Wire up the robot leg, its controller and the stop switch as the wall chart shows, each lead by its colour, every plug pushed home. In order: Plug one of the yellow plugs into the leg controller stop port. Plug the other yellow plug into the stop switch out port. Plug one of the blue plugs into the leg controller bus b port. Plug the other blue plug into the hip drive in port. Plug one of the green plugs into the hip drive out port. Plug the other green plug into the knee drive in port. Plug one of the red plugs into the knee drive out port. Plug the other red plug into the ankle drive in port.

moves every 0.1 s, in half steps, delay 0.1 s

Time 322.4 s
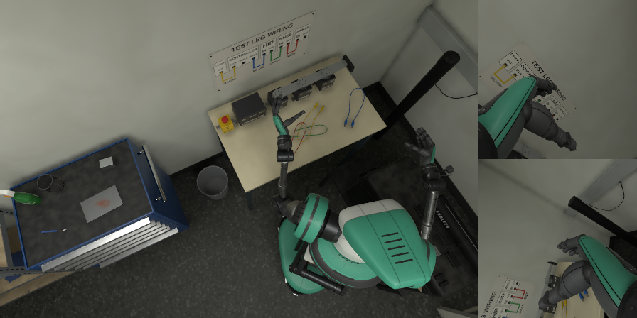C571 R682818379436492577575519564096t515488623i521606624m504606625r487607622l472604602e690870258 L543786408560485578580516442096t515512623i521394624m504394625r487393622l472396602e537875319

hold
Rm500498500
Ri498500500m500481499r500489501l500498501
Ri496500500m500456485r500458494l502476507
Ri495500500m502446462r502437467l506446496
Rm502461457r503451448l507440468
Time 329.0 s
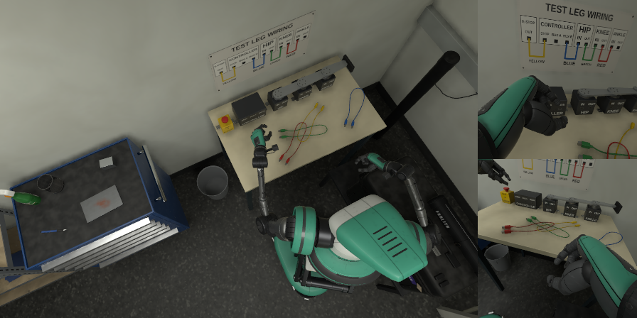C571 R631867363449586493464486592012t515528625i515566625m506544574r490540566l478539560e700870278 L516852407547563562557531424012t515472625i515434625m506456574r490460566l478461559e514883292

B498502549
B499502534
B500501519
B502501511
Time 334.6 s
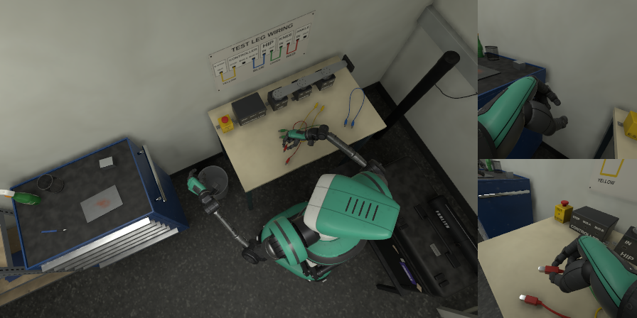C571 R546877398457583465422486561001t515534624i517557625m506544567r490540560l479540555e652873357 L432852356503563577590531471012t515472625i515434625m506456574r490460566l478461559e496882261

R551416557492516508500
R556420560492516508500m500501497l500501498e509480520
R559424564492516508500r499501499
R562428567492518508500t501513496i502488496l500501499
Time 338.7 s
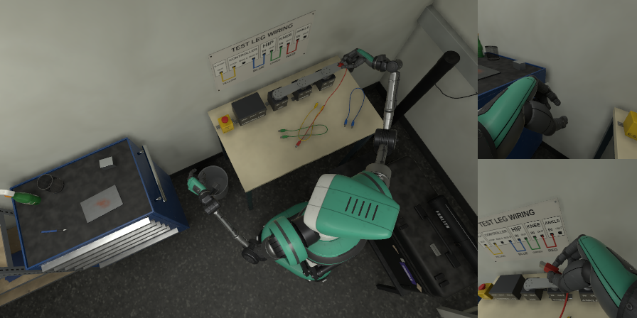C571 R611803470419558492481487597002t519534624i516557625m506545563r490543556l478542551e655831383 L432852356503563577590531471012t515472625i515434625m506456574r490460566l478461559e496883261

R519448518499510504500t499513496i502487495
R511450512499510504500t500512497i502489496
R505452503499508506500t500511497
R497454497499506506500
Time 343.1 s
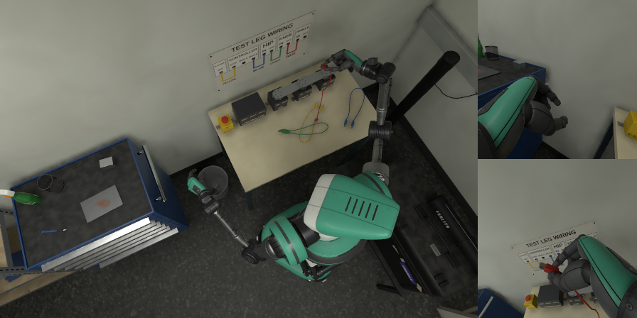C571 R579761437413549496488488599002t517534624i516557625m506545563r490543556l478542551e645820388 L432852356503563577590531471012t515472625i515434625m506456574r490460566l478461559e496883261

hold
hold
hold
hold
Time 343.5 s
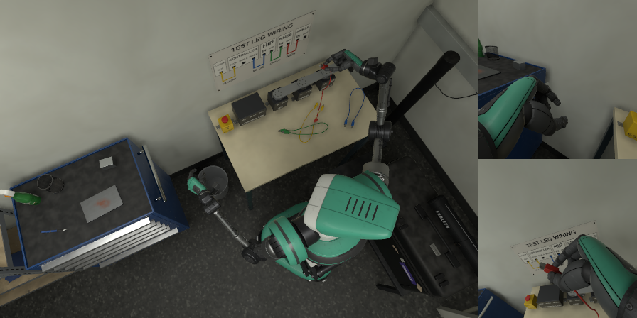C571 R579761437413549496488488599002t517534624i516557625m506545563r490543556l478542551e645820388 L432852356503563577590531471012t515472625i515434625m506456574r490460566l478461559e496883261

hold
hold
hold
hold
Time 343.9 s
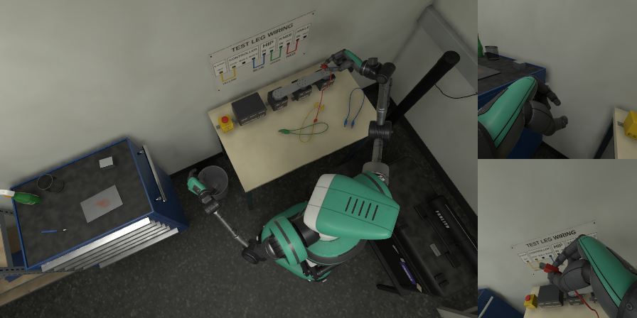C571 R579761437413549496488488599002t517534624i516557625m506545563r490543556l478542551e645820388 L432852356503563577590531471012t515472625i515434625m506456574r490460566l478461559e496883261

hold
hold
hold
hold
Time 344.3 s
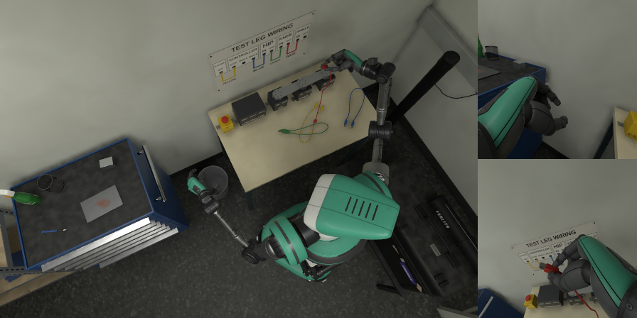C571 R579761437413549496488488599002t517534624i516557625m506545563r490543556l478542551e645820388 L432852356503563577590531471012t515472625i515434625m506456574r490460566l478461559e496883261

hold
hold
hold
hold
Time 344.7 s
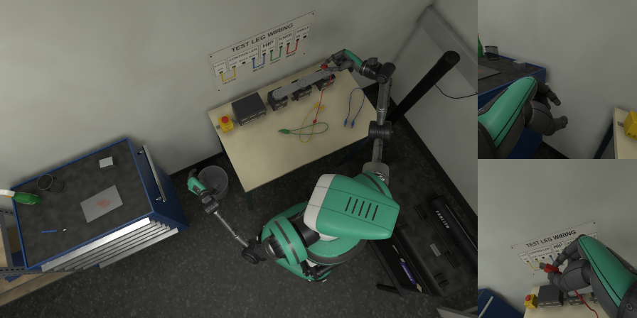C571 R579761437413549496488488599002t517534624i516557625m506545563r490543556l478542551e645820388 L432852356503563577590531471012t515472625i515434625m506456574r490460566l478461559e496883261

hold
hold
hold
hold
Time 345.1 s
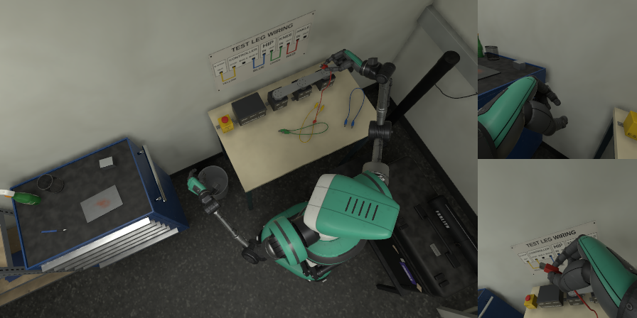C571 R579761437413549496488488599002t517534624i516557625m506545563r490543556l478542551e645820388 L432852356503563577590531471012t515472625i515434625m506456574r490460566l478461559e496883261

hold
hold
hold
hold
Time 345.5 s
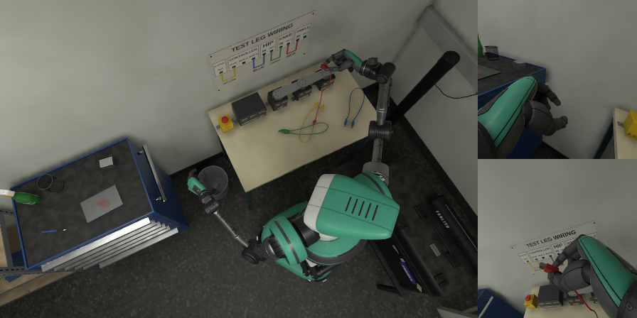C571 R579761437413549496488488599002t517534624i516557625m506545563r490543556l478542551e645820388 L432852356503563577590531471012t515472625i515434625m506456574r490460566l478461559e496883261

hold
hold
hold
hold
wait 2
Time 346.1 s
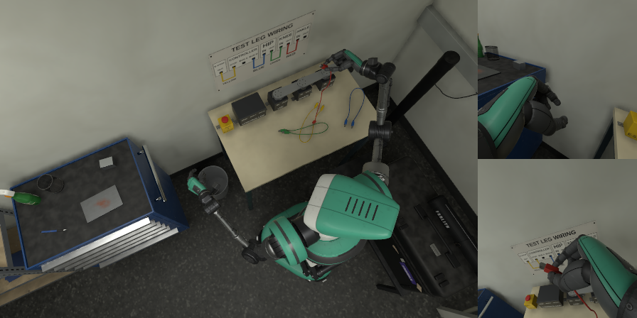C571 R579761437413549496488488599002t517534624i516557625m506545563r490543556l478542551e645820388 L432852356503563577590531471012t515472625i515434625m506456574r490460566l478461559e496883261

R481494490500498500500
R460488479500496500500
R441484471500496498500
R437482468501496498500
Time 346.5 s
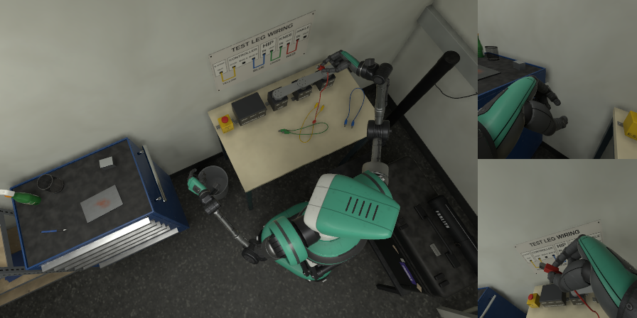C571 R574760434413549494487488598002t517534624i516557625m506545563r490543556l478542551e643819389 L432852356503563577590531471012t515472625i515434625m506456574r490460566l478461559e496883261

R432480465501496498500
R429478464500496498500
R424478461500496498500
R418478458500496498500
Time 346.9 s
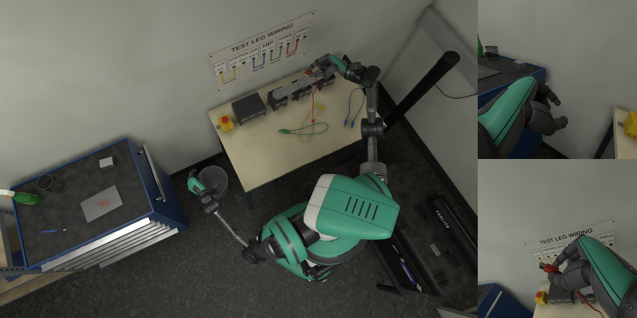C571 R560756427414551492484488598002t517534624i516557625m506545563r490543556l478542551e635815390 L432852356503563577590531471012t515472625i515434625m506456574r490460566l478461559e496883261

R413478455502496500500
R410478454502494500500
R410480452
R408480451500496498500
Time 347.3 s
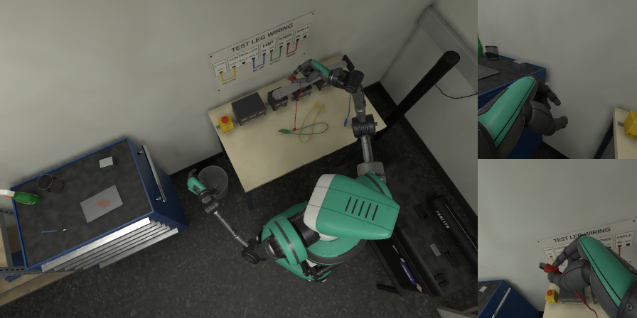C571 R542751418415552489480487597002t517534624i516557625m506545563r490543556l478542551e624809391 L432852356503563577590531471012t515472625i515434625m506456574r490460566l478461559e496883261

R405482447500494498500e448462488
R405484447502494500500e443468485
R407486447502494500500t501514495i502487495e440474482
R407490449t501512496i502489496e444470481
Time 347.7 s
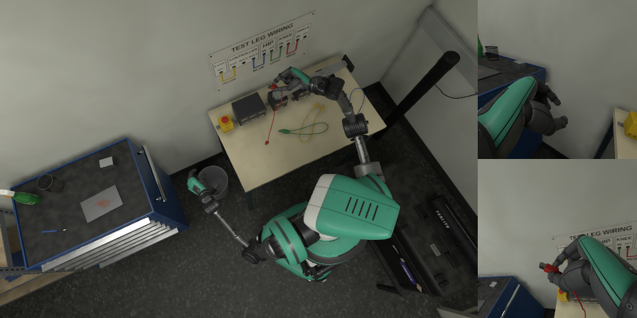C571 R523748407417553487476487596002t517534624i516557625m506545563r490543556l478542551e612802388 L432852356503563577590531471012t515472625i515434625m506456574r490460566l478461559e496882261

R409492448500496500500e462462478
R414498451500494500500t501513496i502488496e462468478
R419500454500494500500t501515495i502485494e455476476
R423504455500494500500t501513496i502487495e451484475
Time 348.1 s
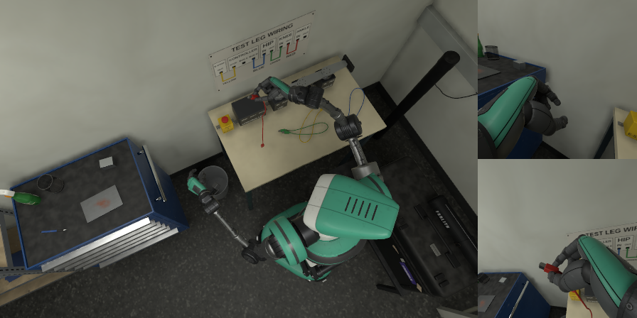C571 R504747397418554483472488595002t517534624i516557626m506545563r490543556l478542551e602795384 L432852356503563577590531471012t515472625i515434625m506456574r490460566l478461559e496883261

R427514456502494500500t502515495i503485494e455492478
R432518459502494500500t501511496i502489496
R440524465502496500500
R449530467500496498500
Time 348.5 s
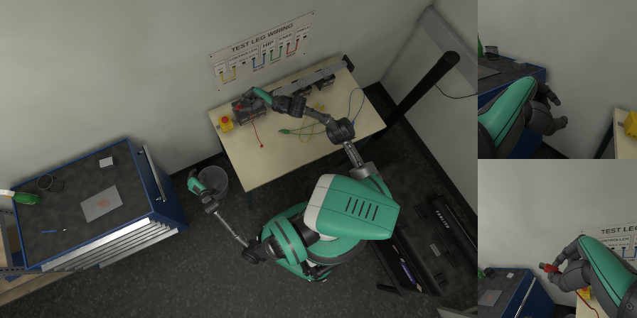C571 R489750388419555480468487594002t517534624i516557625m506545563r490543556l478542551e593793379 L432852356503563577590531471012t515472625i515434625m506456574r490460566l478461559e496882261

R458538473501494498500
R466544478501494498500
R475550483501494496500
R482550486501494496500
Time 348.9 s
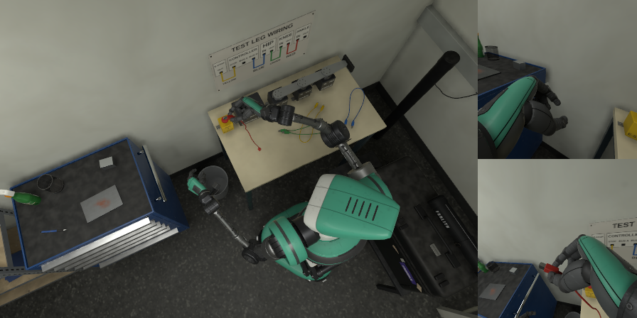C571 R481759383421557478465487593002t517534624i516557625m506545563r490543556l478542551e588796377 L432852356503563577590531471012t515472625i515434625m506456574r490460566l478461559e496882261

R487544491503494495500
R492534494503494495500
R497518497501496496500
hold
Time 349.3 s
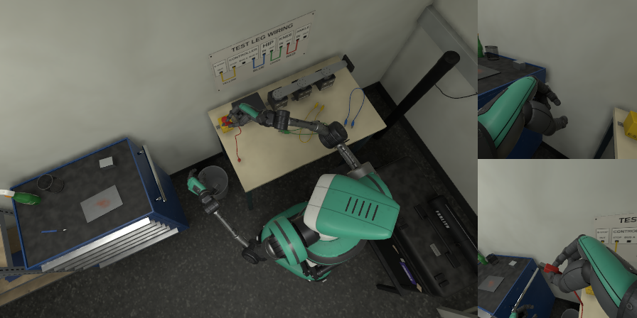C571 R479767381424560476460487591002t517534624i516557625m506545563r490543556l478542551e587801378 L432852356503563577590531471012t515472625i515434625m506456574r490460566l478461559e496882261

hold
hold
hold
hold
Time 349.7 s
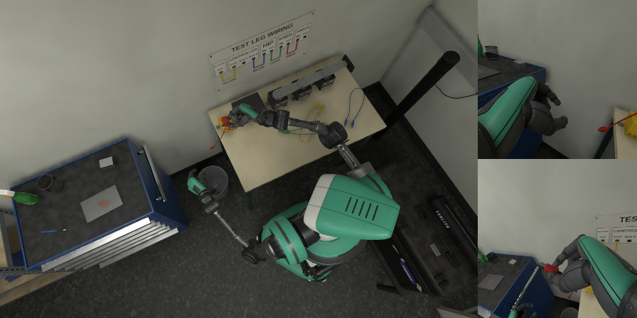C571 R479767381424560475460487591002t517534624i516557625m506545563r490543556l478542551e587802378 L432852356503563577590531471012t515472625i515434625m506456574r490460566l478461559e496882261

hold
hold
hold
hold
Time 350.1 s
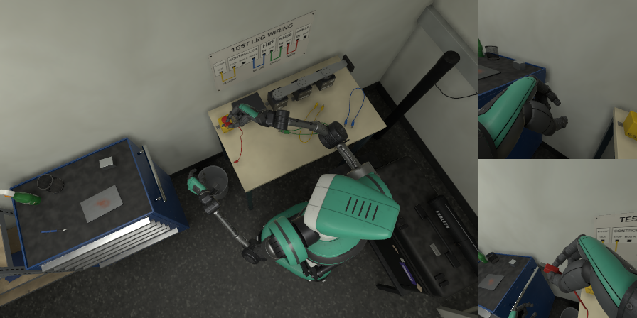C571 R479767381424560475460487591002t517534624i516557625m506545563r490543556l478542551e587802378 L432852356503563577590531471012t515472625i515434625m506456574r490460566l478461559e496882261

hold
hold
hold
hold
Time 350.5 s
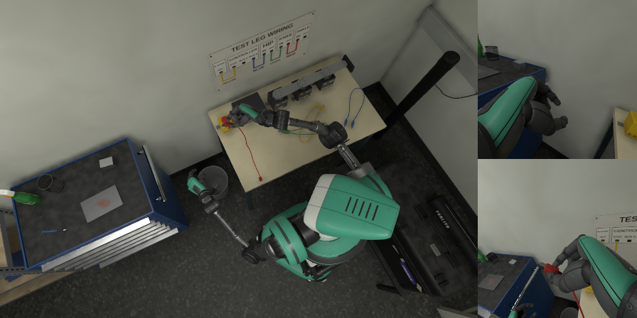C571 R479767381424560475460487591002t517534624i516557625m506545563r490543556l478542551e587801378 L432852356503563577590531471012t515472625i515434625m506456574r490460566l478461559e496882261

hold
hold
hold
hold
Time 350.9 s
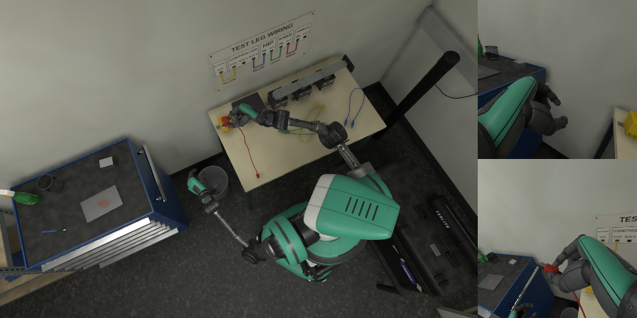C571 R479767381424560475460487591002t517534624i516557625m506545563r490543556l478542551e587801378 L432852356503563577590531471012t515472625i515434625m506456574r490460566l478461559e496882261

hold
hold
hold
hold
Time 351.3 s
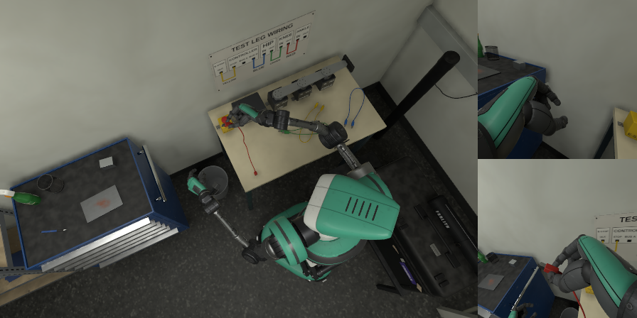C571 R479767381424560475460487591002t517534624i516557625m506545563r490543556l478542551e587801378 L432852356503563577590531471012t515472625i515434625m506456574r490460566l478461559e496882261

hold
hold
hold
hold
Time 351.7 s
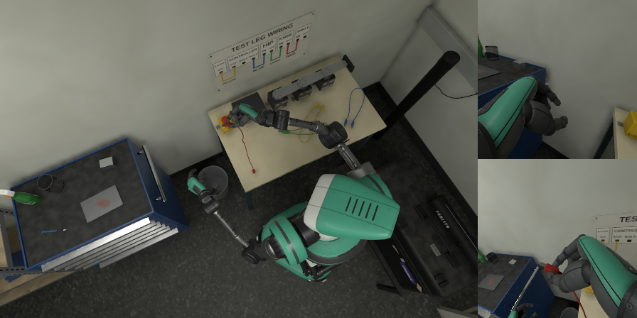C571 R479767381424560475460487591002t517534624i516557625m506545563r490543556l478542551e587802378 L432852356503563577590531471012t515472625i515434625m506456574r490460566l478461559e496882261

hold
hold
hold
hold
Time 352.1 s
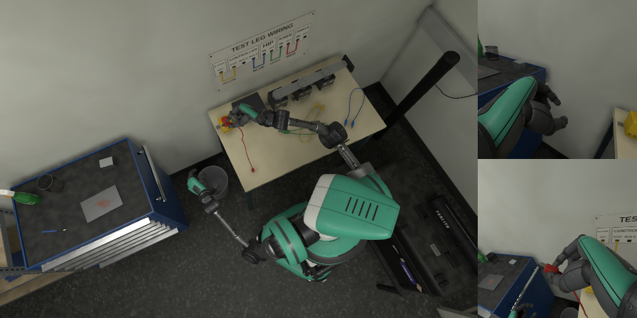C571 R479767381424560475460487591002t517534624i516557625m506545563r490543556l478542551e587801378 L432852356503563577590531471012t515472625i515434625m506456574r490460566l478461559e496882261

hold
hold
hold
hold
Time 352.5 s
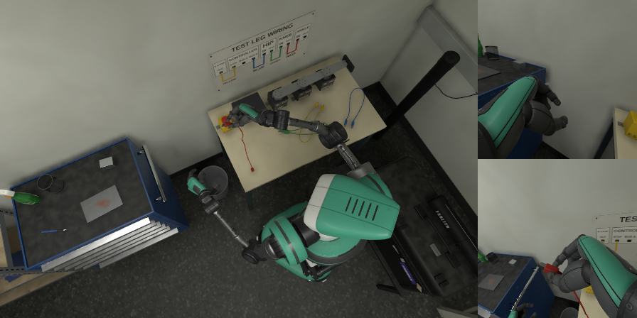C571 R479767381424560475460487591002t517534624i516557625m506545563r490543556l478542551e587801378 L432852356503563577590531471012t515472625i515434625m506456574r490460566l478461559e496882261

hold
hold
hold
hold
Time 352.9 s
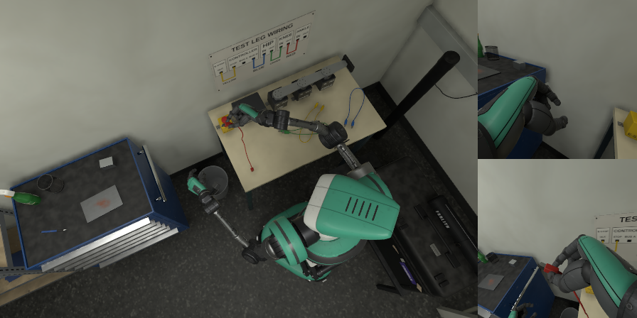C571 R479767381424560475460487591002t517534624i516557625m506545563r490543556l478542551e587801378 L432852356503563577590531471012t515472625i515434625m506456574r490460566l478461559e496882261

hold
hold
hold
hold
hold
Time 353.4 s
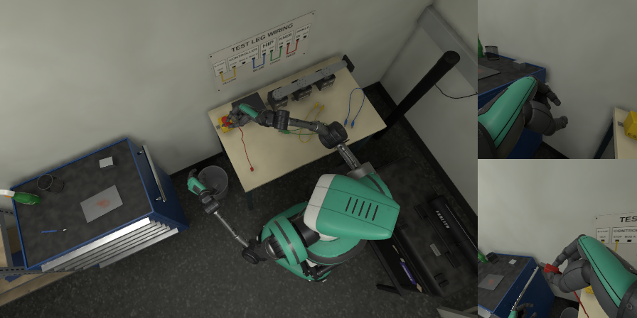C571 R479767381424560475460487591002t517534624i516557625m506545563r490543556l478542551e587801378 L432852356503563577590531471012t515472625i515434625m506456574r490460566l478461559e496882261

hold
hold
hold
hold
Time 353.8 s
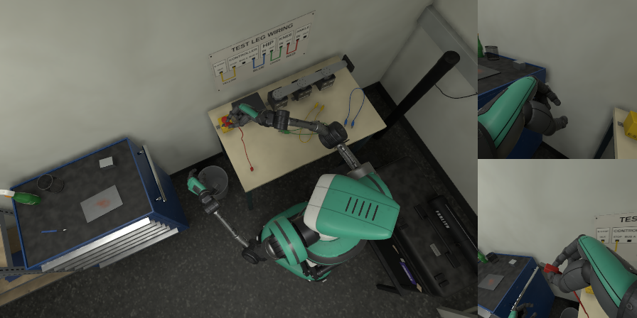C571 R479767381424560475460487591002t517534624i516557625m506545563r490543556l478542551e587801378 L432852356503563577590531471012t515472625i515434625m506456574r490460566l478461559e496882261

hold
hold
hold
hold
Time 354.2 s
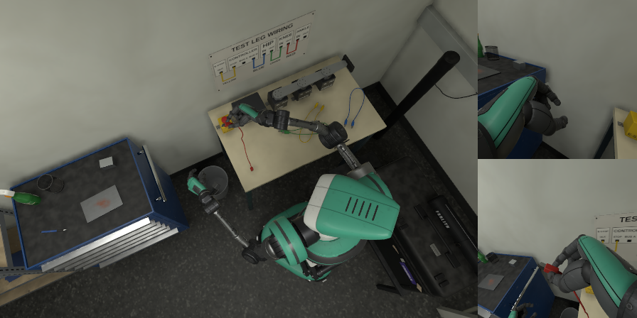C571 R479767381424560475460487591002t517534624i516557625m506545563r490543556l478542551e587801378 L432852356503563577590531471012t515472625i515434625m506456574r490460566l478461559e496882261

hold
hold
hold
hold
